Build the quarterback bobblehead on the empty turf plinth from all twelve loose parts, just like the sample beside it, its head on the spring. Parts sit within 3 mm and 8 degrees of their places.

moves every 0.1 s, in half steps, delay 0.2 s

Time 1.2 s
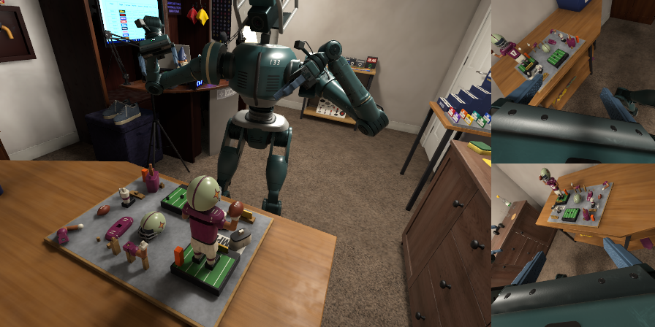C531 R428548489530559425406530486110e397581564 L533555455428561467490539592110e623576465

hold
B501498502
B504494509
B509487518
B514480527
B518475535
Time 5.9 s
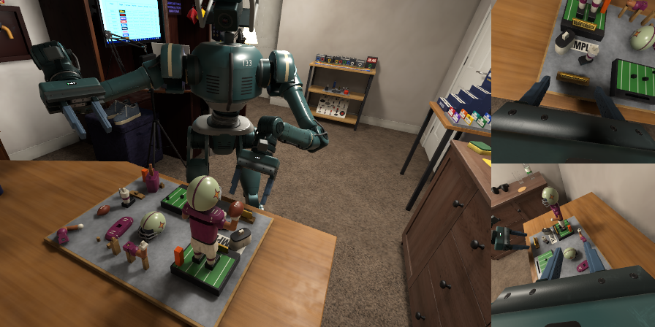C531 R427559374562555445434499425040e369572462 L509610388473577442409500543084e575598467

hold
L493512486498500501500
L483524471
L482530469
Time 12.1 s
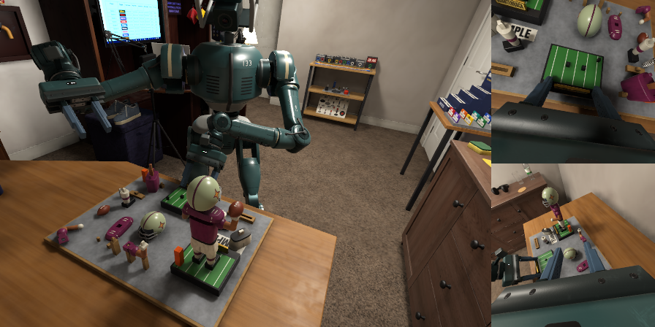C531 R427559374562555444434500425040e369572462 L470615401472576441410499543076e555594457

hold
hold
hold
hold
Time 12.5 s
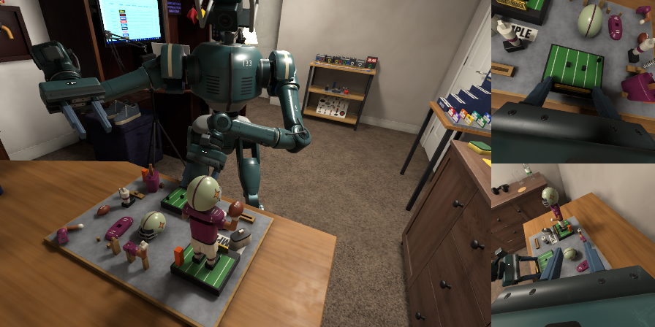C531 R427559374562555444434500425040e369572462 L470615401472576441410499543076e555594457

hold
hold
hold
hold
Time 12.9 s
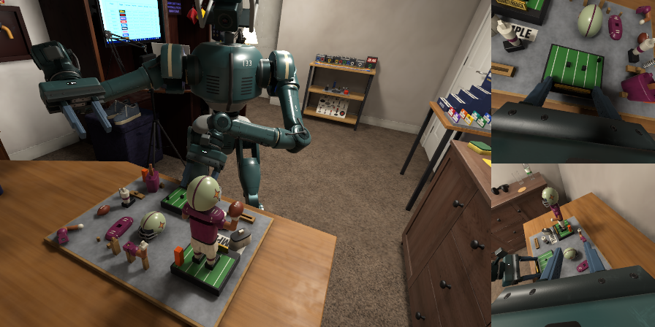C531 R427559374562555444434500425040e369572462 L470615401472576441410499543076e555594457

hold
R501502502 L501500502
R498508514501498502500 L505490509
R497518530504496504493 L509476518
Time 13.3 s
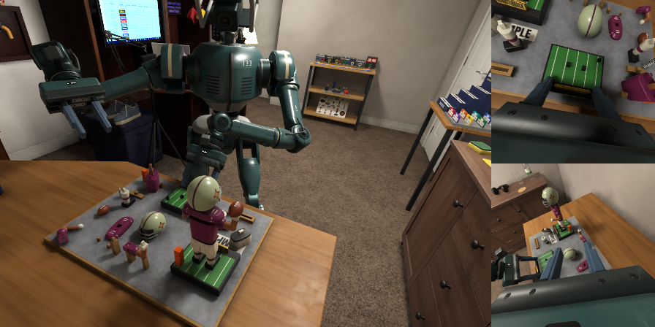C531 R427559374562555444434500425040e369572462 L470615401472576441410499543076e555594457

R497528551509492509500 L523458524498502501500
R497540569511490512500 L544450525496504502500
R495554583512488514500 L570450519495506503500
R492564591513488516500 L587452508495508503464
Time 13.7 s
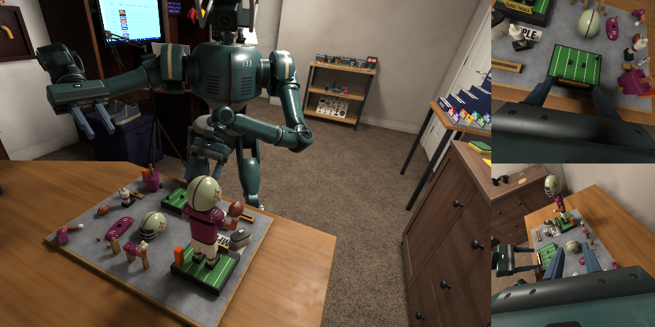C531 R426563382562560449436500423033e366571466 L474609405471575441410499544076e557593457

R491560581512488514500e458428582 L583462501495506503500
R497552564511488512500e467390568 L569472499496506502500
R496548554510490511500e483362556 L559478497496504502500
R490558556509492513500e497370548 L567474495496504502500
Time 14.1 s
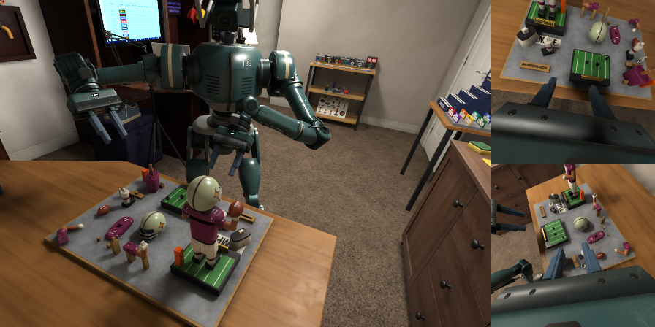C531 R425575399558570458443499418033e358561482 L490600407467572440412499548057e573591460

R485572568510490515500 L586468497495506503500
R489588575512488519500 L599462497495508503500
R494594572513486521500 L603460495493508504500
R502588557511488517500 L603460495493508504500
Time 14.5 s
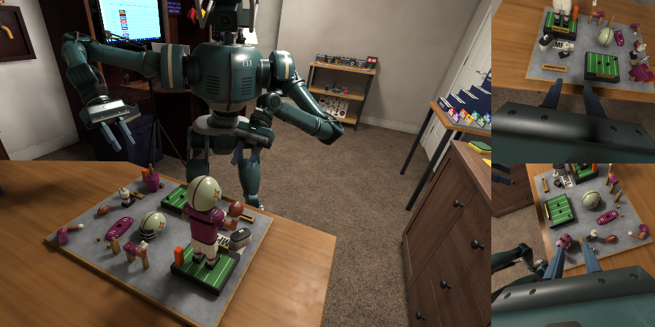C531 R424589411554578468449500414033e356536492 L506594406463570439414499551040e587588466

R509570531508490512500 L603460495493508504500
R512546510505494509500 L603460495495508503500
R512526501 L603460495495508503500
R506514499 L604460497494510505500
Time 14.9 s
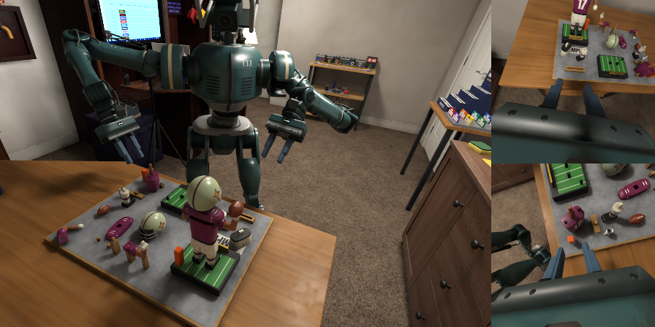C531 R425605421547585477456500410033e357534492 L527586405458566438417500556040e604582480

R504506498 L604460497494508505500
L602460498496508504500
L601460496495508503500
R500500500 L601460496493508504500
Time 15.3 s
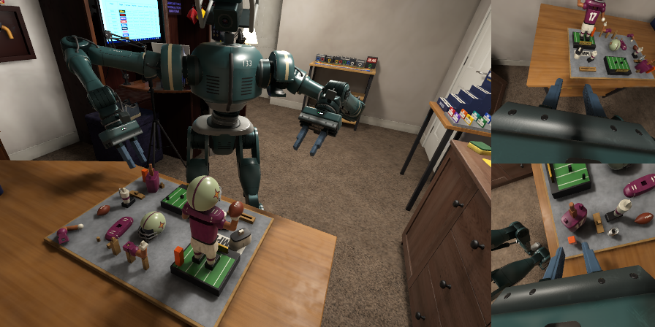C531 R426608420546586477456500410033e356539490 L549578404452562438421500561040e614574494

L602460498494508505500
L602460498494510505500
L604460497496510504500
L592464496496508504500
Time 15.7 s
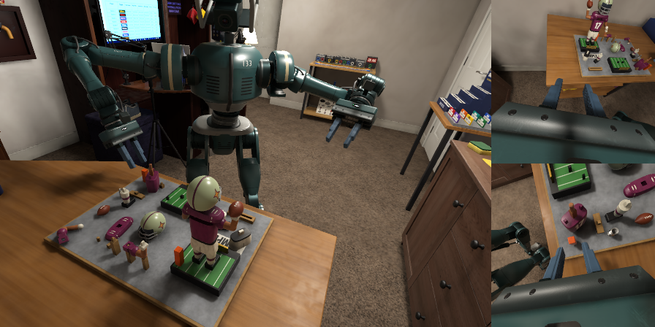C531 R426608420546586477456500410033e356539490 L570569404446557438424500566040e619569503

L572470497495506503500
L545482500
L520492499
L504498500500500500500
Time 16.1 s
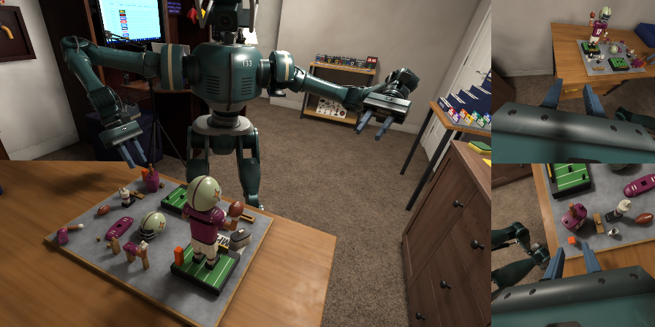C531 R426608420546586477456500410033e356539490 L588562403441554439428500570040e619567504

hold
L500502500
R507510496500498500500
R518526491501494502500
R523536488501494502500
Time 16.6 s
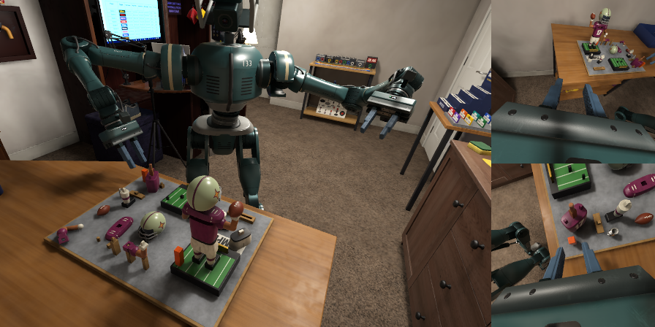C531 R426608420546586477456500410033e356539490 L589562403441554439428500570040e619567503

R520534490
R514526493
R512518496
R507512496
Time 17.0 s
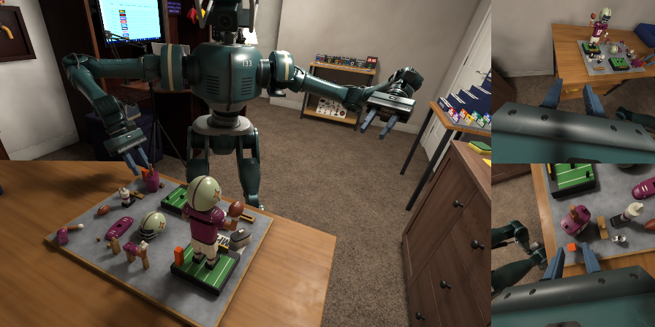C531 R429614418546586479459500409033e356554487 L589562403441554439428500570040e619567503

hold
hold
hold
R500500500500500500467
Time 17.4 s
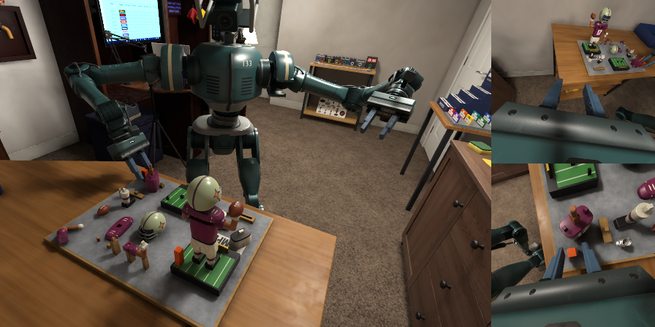C531 R431617418546586479459499409033e357560486 L589562403441554439428500570040e619567503

hold
hold
hold
hold
hold
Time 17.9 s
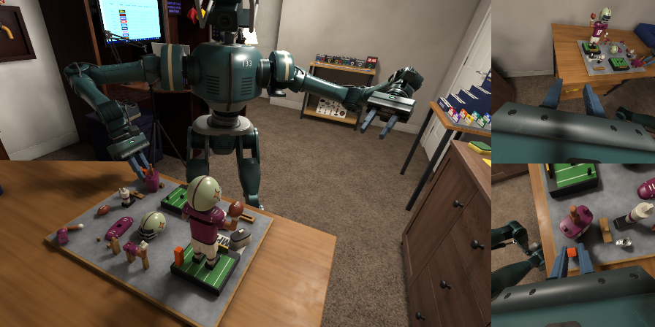C531 R431617418546586479459499409015e357560486 L589562403441554439428500570040e619567503

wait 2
R500490500
R500480500
R500464496
R499452485
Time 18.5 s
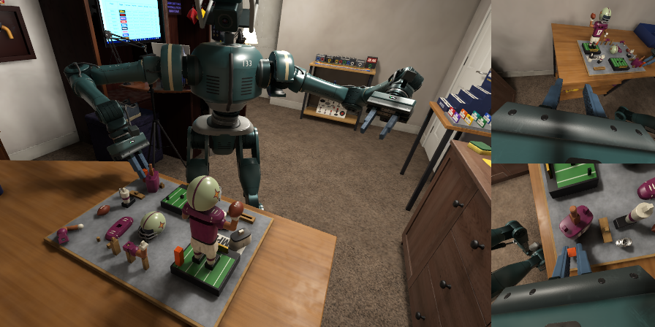C531 R431616418546586479459499409013e357560486 L589562403441554439428500570040e619567503

R498436461
R498426434
R504426415500502500500
R512434409500502500500
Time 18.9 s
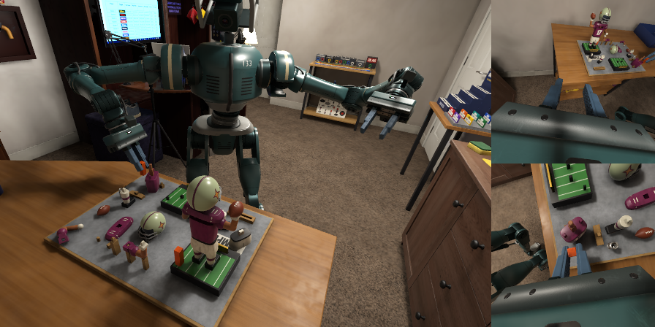C531 R431606414546586479459499409013e357562484 L589562403441554439428500570040e619567503

R541456417
R569482432
R592512456
R596534476499502498500
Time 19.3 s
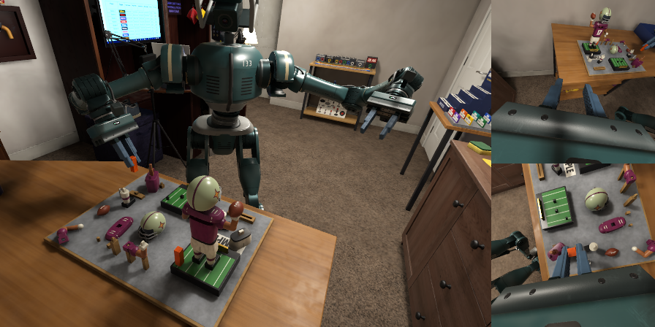C531 R434593397546586479459500409013e369576465 L589562403441554439428500570040e619567503

R580548491
R558550495
R530544498
R512534501
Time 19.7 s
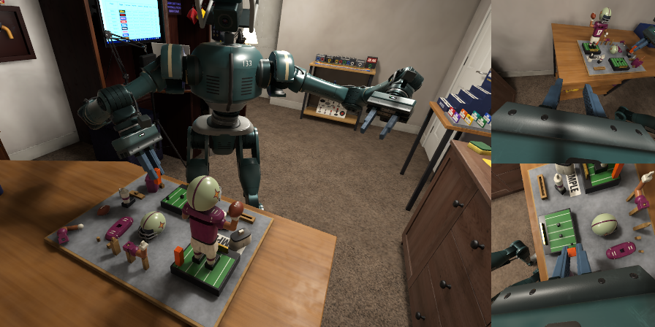C531 R452598390546586479458500409013e382583453 L589562403441554439428500570040e619567504

R498522501
R498514501
hold
hold
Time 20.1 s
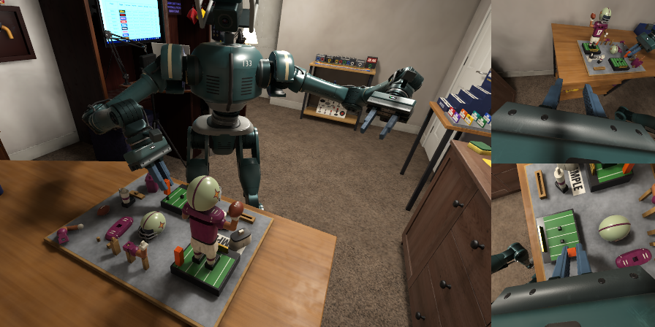C531 R456605390547586479458500409013e383586454 L589562403441554439428500570040e619567503

R500500500
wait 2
R500506500500498500500
R500510500
R501512502500498500500
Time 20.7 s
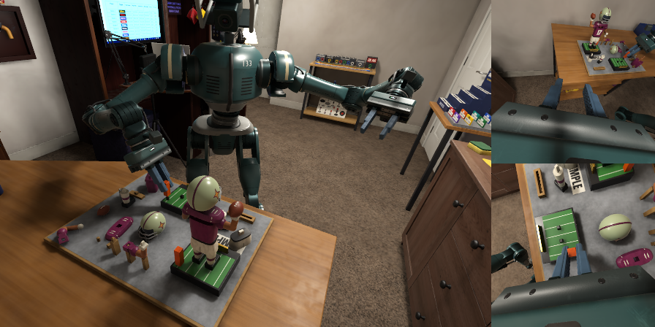C531 R456606390547586479458500409013e383586454 L589562403441554439428500570040e619567503

R500508500
R500508500
R500510500
hold
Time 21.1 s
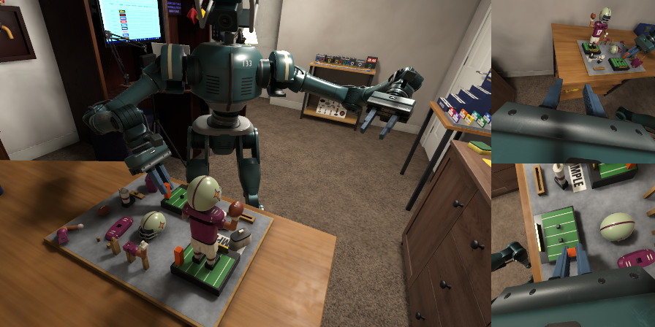C531 R456608390547586479459500409013e383587455 L589562403441554439428500570040e619567503

hold
hold
R500504500
R500508500
R500508500
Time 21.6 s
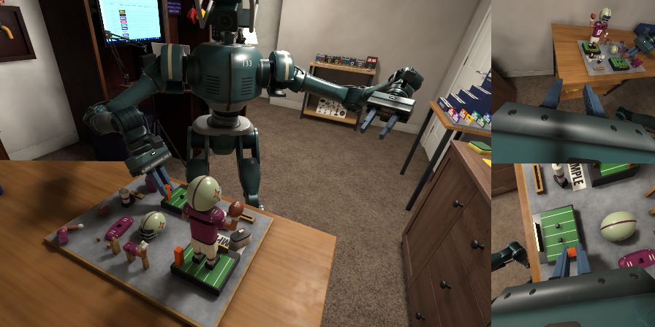C531 R456610390547586479459500409013e383587455 L589562403441554439428500570040e619567503

R500506500
hold
hold
R500502500500500500513
hold
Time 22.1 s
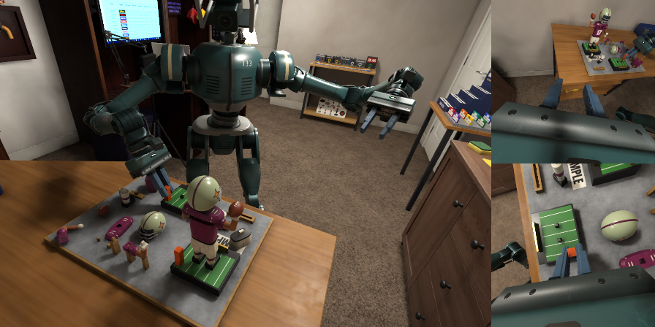C531 R456611390547586479459500409013e383588455 L589562403441554439428500570040e619567503

hold
hold
hold
hold
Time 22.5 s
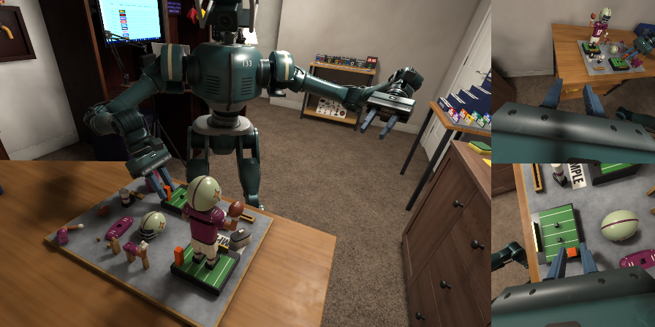C531 R457611390547586479459500409026e383588455 L589562403441554439428500570040e619567503

R493486504
R485474505500502500500
R475462508499512498500
R470462511497524495500
R462470510497532495500
R460482509496536496517
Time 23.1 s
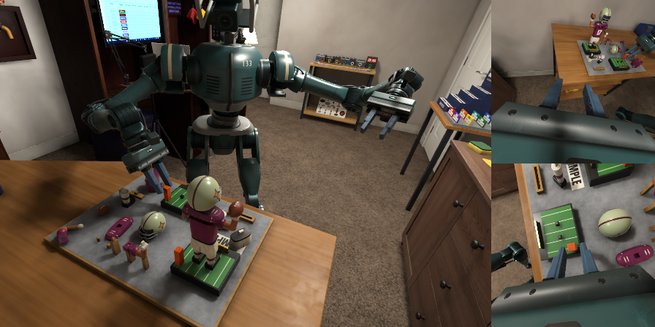C531 R454606391546586477456500410026e381586456 L589562403441554439428500570040e619567503

R460490509496538496500
R458492510495538494500
R457494508495538494500
R457496508496538496500
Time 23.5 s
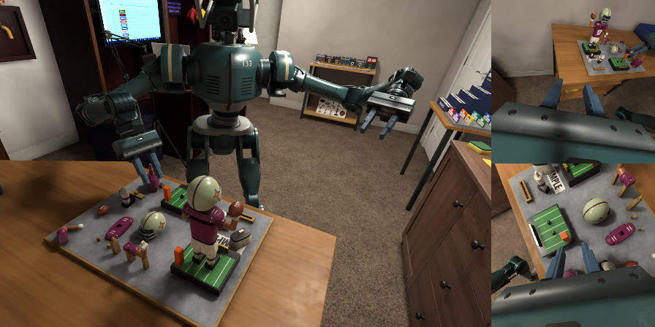C531 R445602393542583464435500424036e373583464 L589562403441554439428500570040e619567503

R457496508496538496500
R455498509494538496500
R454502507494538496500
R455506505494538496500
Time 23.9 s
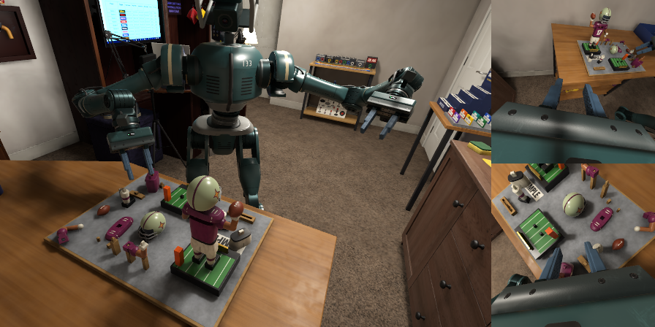C531 R436601395533580450416501445043e366579472 L589562403441554439428500570040e619567503

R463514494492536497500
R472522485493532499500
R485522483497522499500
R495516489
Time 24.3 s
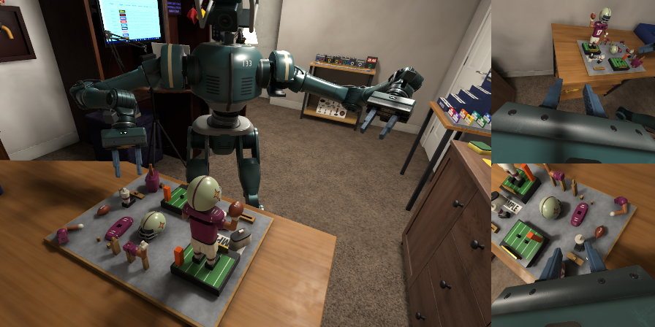C531 R427602395520577439405501470043e362574479 L589562403441554439428500570040e619567503

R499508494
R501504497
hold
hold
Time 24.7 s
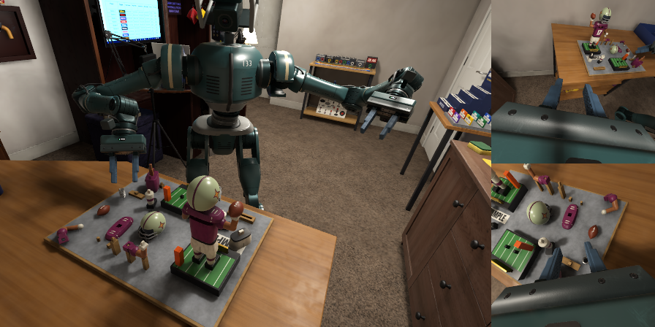C531 R425606393514576437402501479043e363578478 L589562403441554439428500570040e619567503

hold
R513498498503486501500
R528496497504470500500
R534496496505464502500
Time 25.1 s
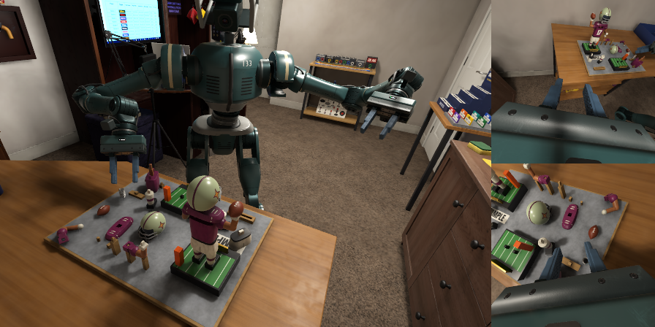C531 R426606393515576437402501478043e363578478 L589562403441554439428500570040e619567503

R534496496504464503500
R532496497504464503500
R533496499505462502500
R533498499506462504500
